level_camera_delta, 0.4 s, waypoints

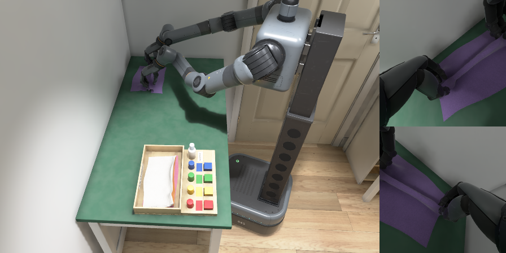R -223 1013 1504, 1 100 0, -100 1 1, 0, tips 17 46 121, 25 58 124, 6 57 124, -13 53 121. L -217 1013 1316, 1 100 0, 100 -1 -2, 20, tips 17 -28 124, 25 -65 125, 6 -65 125, -14 -66 121. Base. Camera 1051, 0 72 69, 100 0 0

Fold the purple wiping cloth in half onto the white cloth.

R500500500t504524487i499482492m500490495r500500500 L536494497499500492501t500501500i500499500m500500500r500500500 B500500500
